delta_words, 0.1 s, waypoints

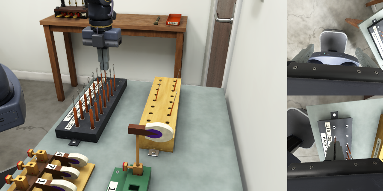R -127 321 754, 0 100 0, 98 0 -18, 2. L -317 132 962, 0 100 0, 63 0 -78, 110. Camera 417, 0 50 87, 100 0 0

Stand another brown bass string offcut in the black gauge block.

R down 8 tipaway 0 close 1 L right 0 tipaway 0
